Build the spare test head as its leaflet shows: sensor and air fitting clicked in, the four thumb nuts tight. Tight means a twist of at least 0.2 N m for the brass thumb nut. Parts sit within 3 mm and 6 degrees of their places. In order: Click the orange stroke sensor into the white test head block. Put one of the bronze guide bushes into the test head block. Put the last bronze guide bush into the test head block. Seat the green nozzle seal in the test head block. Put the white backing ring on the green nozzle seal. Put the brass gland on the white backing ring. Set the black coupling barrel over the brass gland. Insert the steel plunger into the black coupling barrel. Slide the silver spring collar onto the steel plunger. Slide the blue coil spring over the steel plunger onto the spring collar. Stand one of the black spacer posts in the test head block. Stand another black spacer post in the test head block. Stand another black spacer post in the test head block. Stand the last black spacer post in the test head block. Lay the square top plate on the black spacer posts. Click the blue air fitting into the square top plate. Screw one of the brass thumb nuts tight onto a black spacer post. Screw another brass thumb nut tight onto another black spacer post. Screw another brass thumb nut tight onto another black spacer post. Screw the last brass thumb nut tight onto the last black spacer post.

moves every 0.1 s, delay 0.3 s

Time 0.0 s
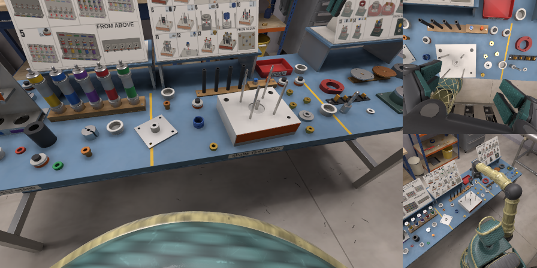C550 R566541389500600500600500494112e563450274 E503550

hold
R500499500
R500496500e500496500
R500492500e500492500
R499489500e500489500
R499486500e500486500
R500483500e500482500
R500479499e500480500
R499477499e500480499
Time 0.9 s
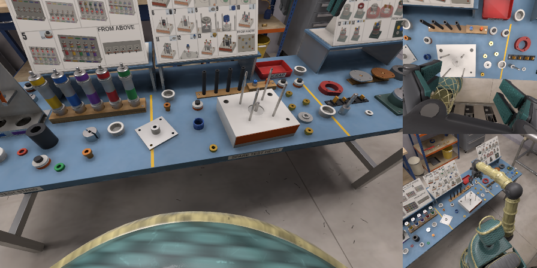C550 R566541389500600500600500494112e563449274 E503550

R499475500e500480499
R500476500e500480499
R500479500e500480500
R500481500e500480501
R500481500e500480500
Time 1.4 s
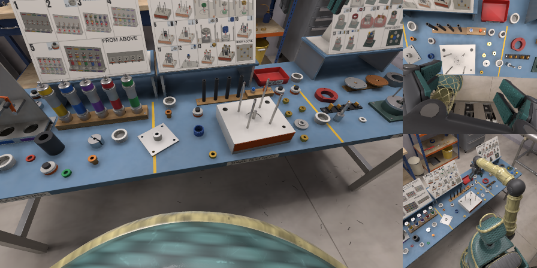C550 R566540389500600500600500494112e563448274 E503550

R499480500e500480500
R499480500e500480500
R500479500e500480500
R500480500e500480500
R500481500e500480500
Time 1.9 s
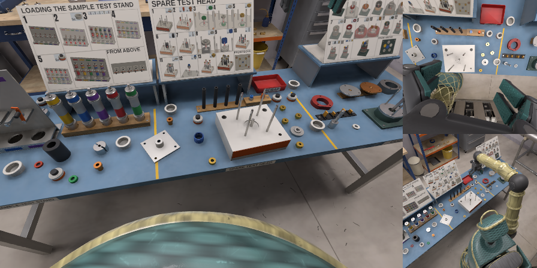C550 R566540389500600500600500494112e563448274 E503550

R499480499e500480500
R499480499e500480500
R500480500e500480500
R500480500e500480501
R500480500e500480500
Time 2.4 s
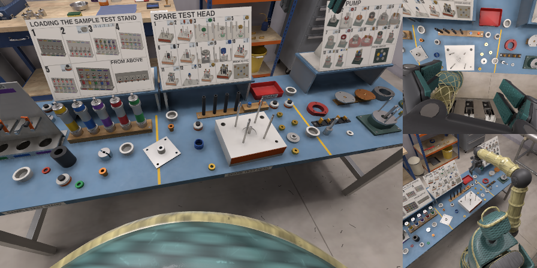C550 R566539389500600499600500494112e563448274 E503550

R499481500e500480500
R499479500e500480500
R500479500e500480500
R500480500e500480500
R500480500e500480500
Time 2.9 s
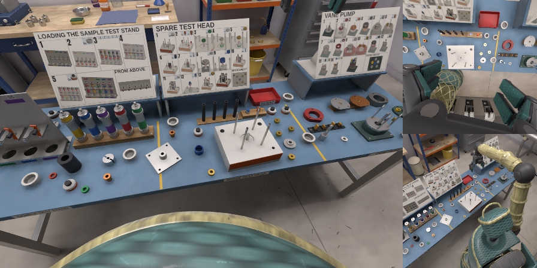C550 R566540389500600500600500494112e563448274 E503550

R499480500e500480500
R499481499e500480500
R500480499e500480500
R500479500e500480500
R500479500e500480500
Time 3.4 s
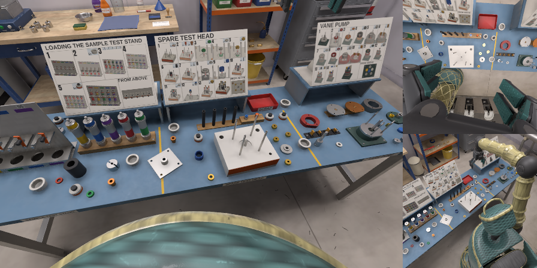C550 R566540389500600500600500494112e563448274 E503550

R499480500e500480500
R499481500e500480500
R500481500e500480500
R500480500e500480500
R499480500e500480500
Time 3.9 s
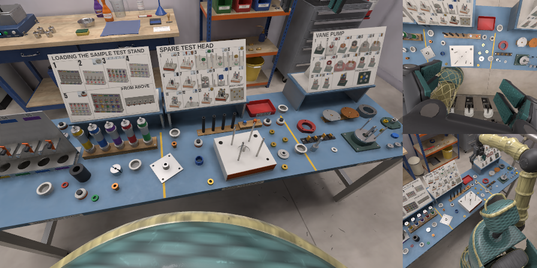C550 R566540389500600500600500494112e563448274 E503550

R499479500e500480500
R500479500e500480500
R500481500e500480500
R500484499e500480501
R499488499e500482501
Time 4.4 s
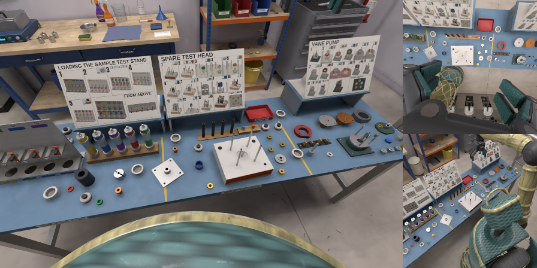C550 R566540389500600500600500494112e563448274 E503550

R499491500e500488501
Re500495500
R500498500
hold
hold
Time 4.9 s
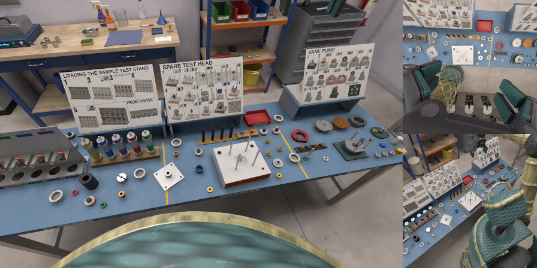C550 R566542389500600500600500494112e563450274 E503550

hold
B500500503
B500500513
B500500529
R497499501 B500500545
R496499502 B500500557
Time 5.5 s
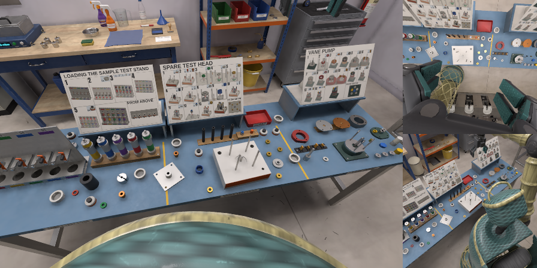C550 R566541389500600500600500494112e562450275 E503550

R496500502 B500500564
B500500566
B500500562
B500500553
B500500539
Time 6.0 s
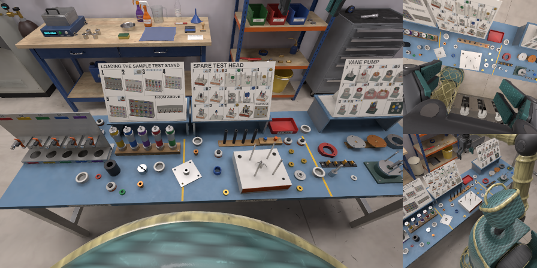C550 R565542389500600499600500494112e561450276 E503550

R501499498 B500500523
R502499498
R503499498
hold
R500500500
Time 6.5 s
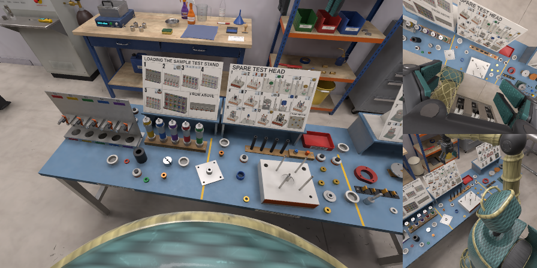C550 R565541389500600499600500494112e563450274 E503550

hold
hold
hold
hold
E493499
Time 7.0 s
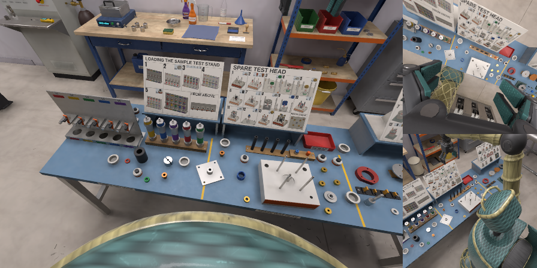C550 R566541389500600499600500494112e563450274 E503550

E472497
E445495
E428493
E431493
E454495
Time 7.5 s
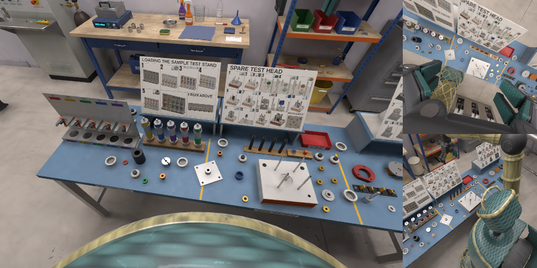C550 R556542393500600499600500501112e560450278 E500550

hold
hold
hold
hold
hold
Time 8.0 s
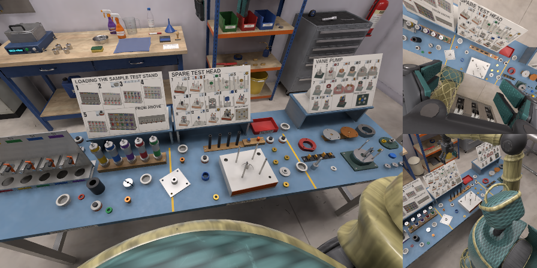C548 R510542402500600499596500528112e545450293 E484548

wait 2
R500501500
R502504502
R505508504499501499500e506502508
R507512506e510504512
R509516509499501499500e512505514
R512519510499502499500e514507517
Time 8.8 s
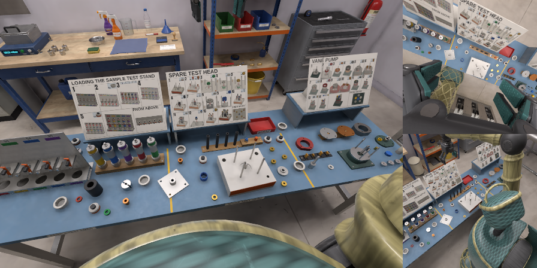C548 R510543403500600499596500528112e546451295 E484548

R514523511499502499500e517508520
R515527512499502499500e519510523
R517531513499502498500e521512525
R519535514499503498500e524515528
R520539515499503499500e526518529
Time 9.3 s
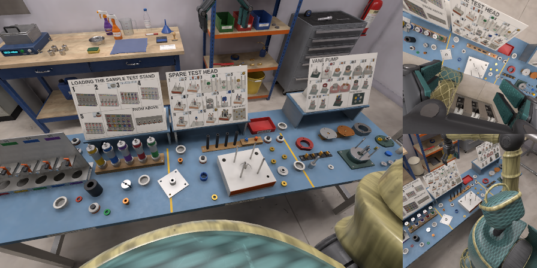C548 R516554408502600497597499525112e554455305 E484548

R522542515500503499500e528520530
R523544514500503498500e529522530
R524547513500503498500e531525531
R524550512500503499500e532528530
R524551511500503500500e533531529
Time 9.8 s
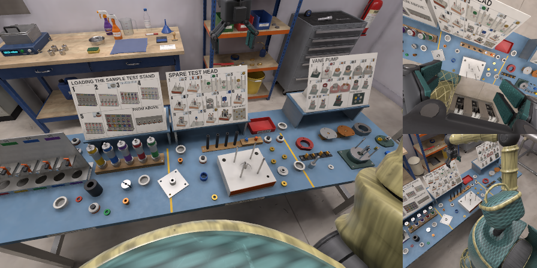C548 R527575416505600495598496520112e568465322 E484548

R525552510500504500500e534533527
R526553508501504500500e534534525
R526554506501504500500e535536522
R525553504501504500500e534537520
R524553502502504500500e534538517
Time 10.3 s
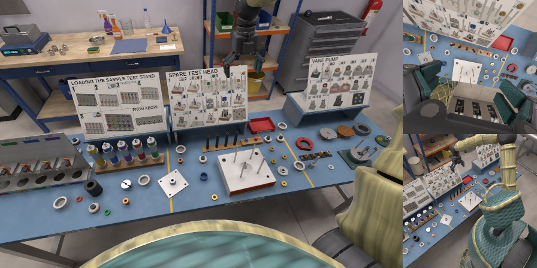C548 R540603422506600493599495513112e586483338 E484548

R524552501502504501500e534537514
R524550499502505501500e533537511
R523548497502505501500e531536508
R522547495502504501500e530536506
R521543494502504501500e528533503
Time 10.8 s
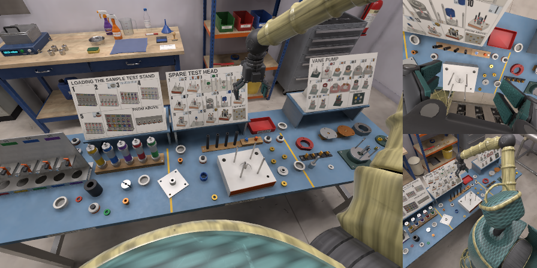C548 R554632424504600495600496506112e605504347 E484548

R520539493502504501500e526531501
R518536492502504501500e525529499
R517533492502504501500e522526498
R515529493502504501500e519523497
R513525493501503501500e517521497
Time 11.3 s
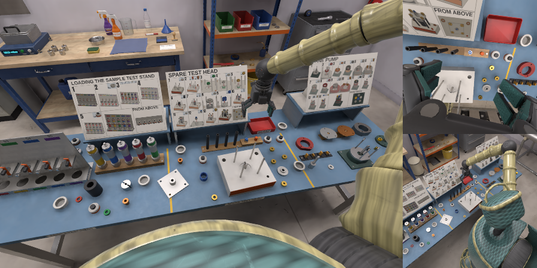C548 R566656422502600497600498497112e619522349 E484548

R511520493501502501500e514517497
R510517494501502501500e512514497
R507513495501502500500e509511497
R505509496e506508498
R502505497
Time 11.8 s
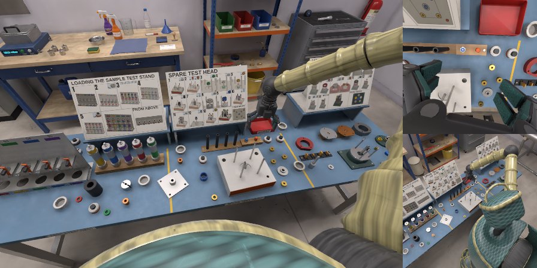C548 R574671418500600499600500491112e628533348 E484548

R500501499
hold
hold
hold
hold
